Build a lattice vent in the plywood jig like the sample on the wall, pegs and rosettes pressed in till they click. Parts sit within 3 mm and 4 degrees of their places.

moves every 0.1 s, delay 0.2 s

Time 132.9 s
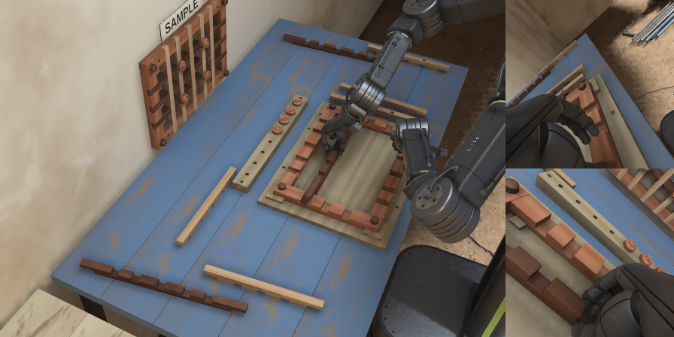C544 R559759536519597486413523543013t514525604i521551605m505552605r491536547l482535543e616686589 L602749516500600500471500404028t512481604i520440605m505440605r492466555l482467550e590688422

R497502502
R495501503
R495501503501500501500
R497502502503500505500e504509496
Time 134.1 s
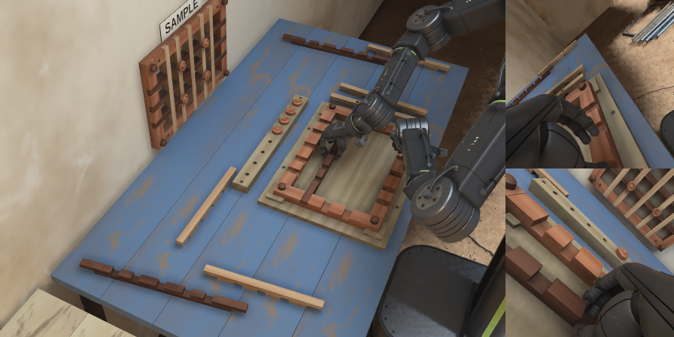C544 R557763536501600499411501545013t513525604i520551605m505551605r491536547l482535543e620694585 L602749516500600500471500404028t512481604i520440605m505440605r492466555l482467550e590688422

hold
Rt501511497i499494499m500497499
R502500500t500505499i500498499m500499499
Rt500499500i500500499m500500499e503505499
R502499500i500501500m500501500
R502496500t500498500i500501500m500501500
R502488500t500497500i500502500m500502500
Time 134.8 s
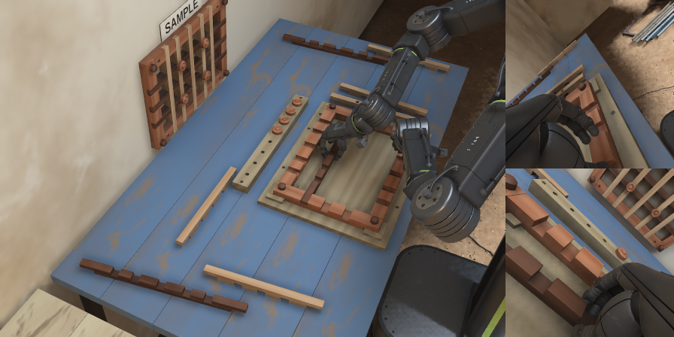C544 R557763536500600499411501545015t513525604i520552605m505552605r491536547l482535543e620694585 L602749516500600500471500404028t512481604i520440605m505440605r492466555l482467550e590688422

R502478501t500495500i500504500m500505500 L500499500
R505467509500497501500t500495500i499508500m500507500r500500501l500499503 L493499497
R510462521501491500500i500506500r500498505 L483499493
R517468539501483500500i500503500m500503500r500499504l501498505e512477558 L467499485
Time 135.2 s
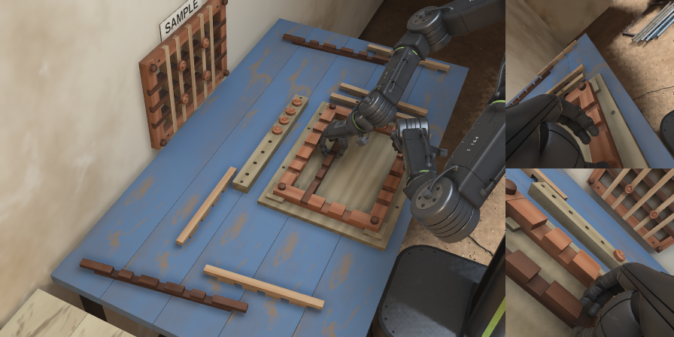C544 R558759536500600499411501545023t512520604i520556605m505556605r491536547l482535543e621693588 L602749516500600500471500404028t512481604i520440605m505440605r492466555l482467550e590688422

R523479556501475500500r500499506l500500503e525474572 L452499479
R528490567500470500500l500500502e541476578 L439499473
R531496572500468499500r500499504l500500501 L432499471
R532498572500467499500r500500502l500500501 L429499469
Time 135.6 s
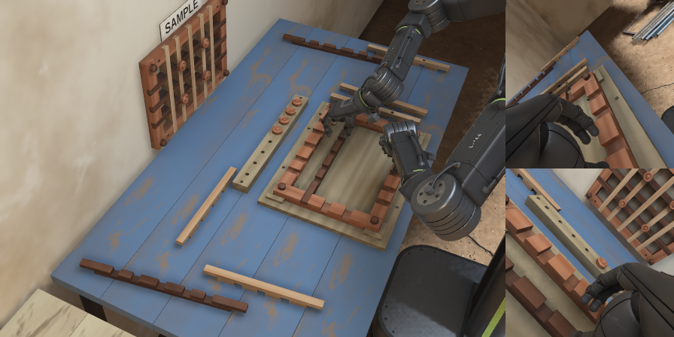C544 R562749546500600500405500530030t512518604i520560605m505561605r491535551l482533547e624688603 L593749512501600500471500404028t512481604i520440605m505440605r492466555l482467550e588683420

R531499570500468500500r500500501 L428499468
R528499563499471500500l501500501e545464545 L429499468
R524499555499475500500e535465533 L430499469500500501500
R518499543500481500500e523469522 L438499472
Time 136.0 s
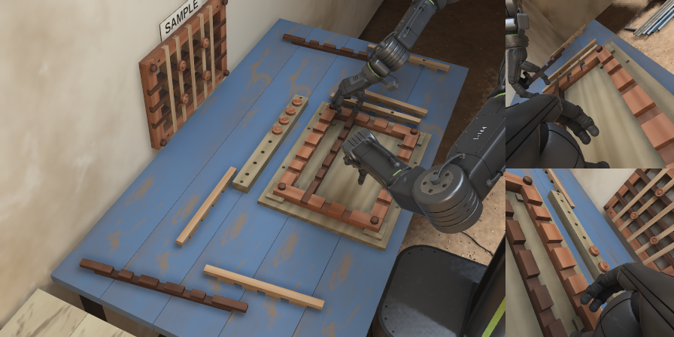C544 R573749573500600500401500488030t512518604i520560605m505561605r491534555l481534549e645676630 L566749500501600500471500404028t512481604i520440605m505440605r492466555l482467550e586675418

R513499532500487500500 L446499476
R508500519500492500500l500499501 L460499482
R505500509 L471499487
R503500503 L484499492
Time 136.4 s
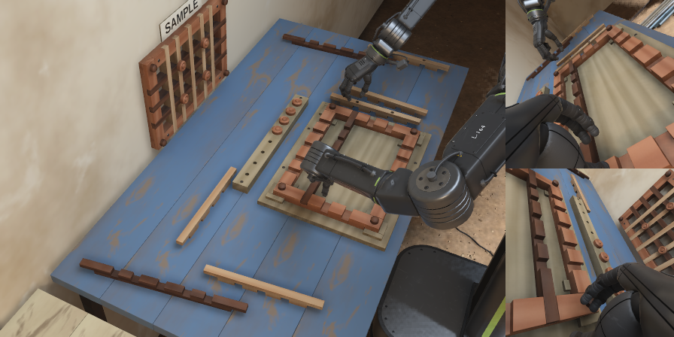C544 R579748587500600500405500467030t512518604i520560605m505561605r492534555l482533549e652667636 L545749491500600501471501404028t512481604i520440605m505440605r492466555l482467550e583677421

hold
hold
hold
hold
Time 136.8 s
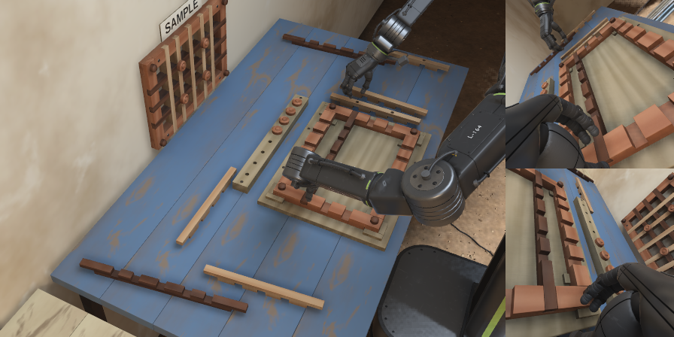C544 R579749588500600500406500465030t512518604i520560605m505561605r492534555l482532550e652667636 L539748488500600500471501404028t512481604i520440605m505440605r492466555l482467550e582678423

B502504500
B506511500
B510521500
L498502498 B515531500
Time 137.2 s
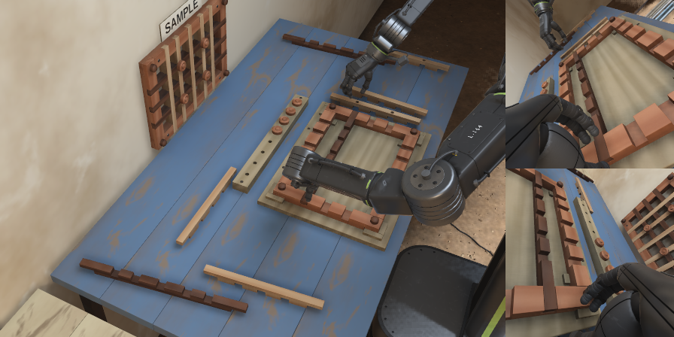C544 R578748587499600500406499465030t512518604i520560605m505561605r492534555l482532550e651667635 L538748487500600500471500404028t512481604i520440605m505440605r492466555l482467550e580678421

B520540500
B524547500
B526553500
B528558500
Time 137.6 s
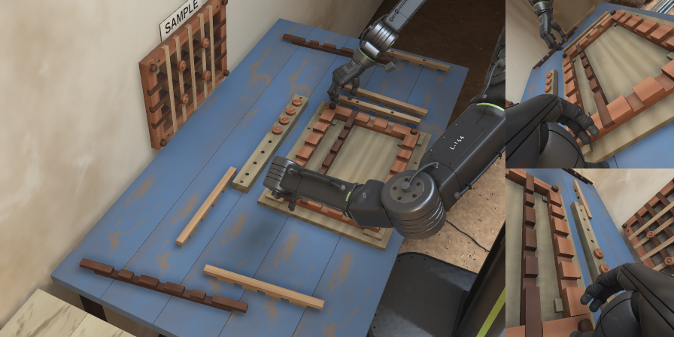C544 R566749578500600500406500465030t512518604i520560605m505561605r492534555l482532550e641667628 L526748478500600500471500404028t512481604i520440605m505440605r492466555l482467550e571678415

B530561500
B531563500
B531563500
B530561500
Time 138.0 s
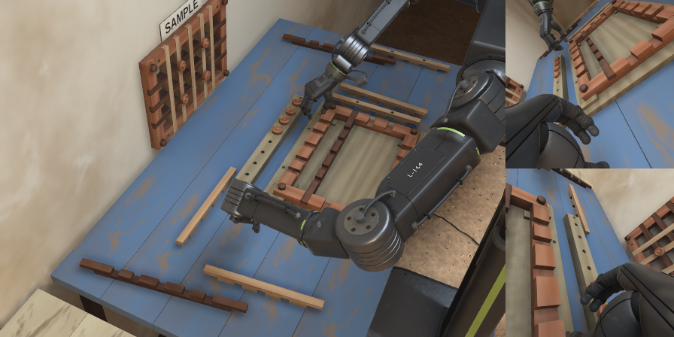C544 R545748562500600500406500465030t512518604i520560605m505561605r492534555l482532550e621667612 L504749462500600500471500404028t512481604i520440605m505440605r492466555l482467550e550678399

B529558500
B526553500
B523546500
B519539500
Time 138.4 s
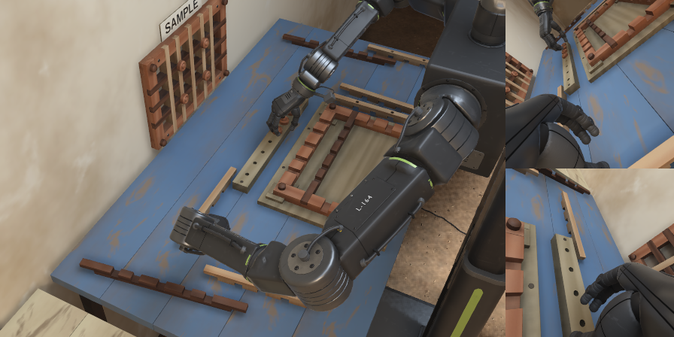C544 R520749542500600500406500465030t512518604i520560605m505561605r492534555l482532550e594667591 L479749443500600500471500404028t512481604i520440605m505440605r492466555l482467550e523678377

B515530500
B510521500
B505511500
hold
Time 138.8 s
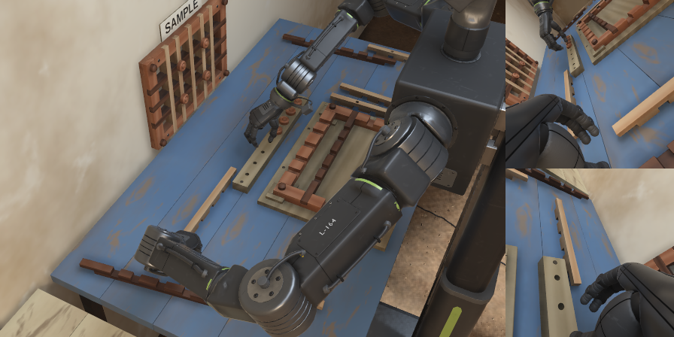C544 R508749533500600500406500465030t512518604i520560605m505561605r492534555l482532550e582667582 L467749433500600500471500404028t512481604i520440605m505440605r492466555l482467550e511677368

hold
hold
hold
hold
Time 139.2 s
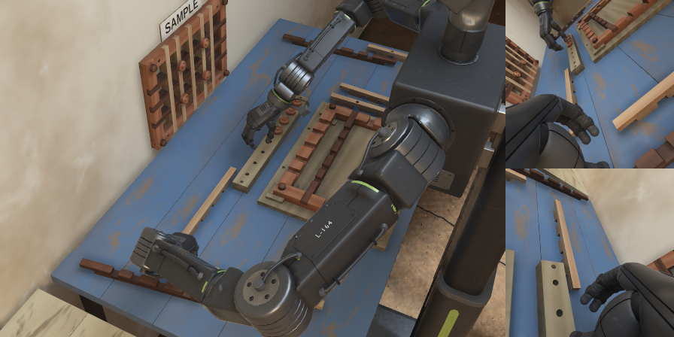C544 R508748533500600500406500465030t512518604i520560605m505561605r492534555l482532550e581667581 L468748433500600500471500404028t512481604i520440605m505440605r492466555l482467550e511678368

hold
hold
hold
hold
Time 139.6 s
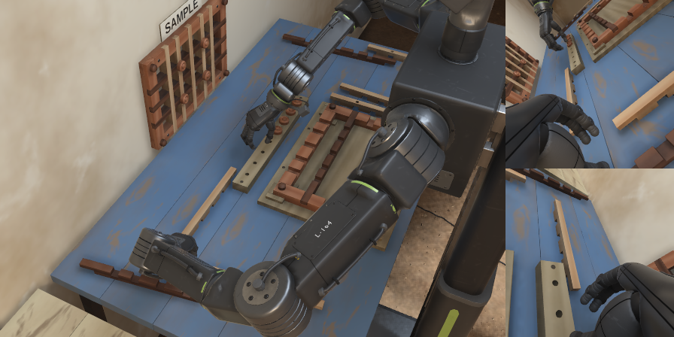C544 R508749533500600500406500465030t512518604i520560605m505561605r492534555l482532550e581667581 L467749433500600500471500404028t512481604i520440605m505440605r492466555l482467550e511678368

hold
hold
L493499500
L483499500
L469501500
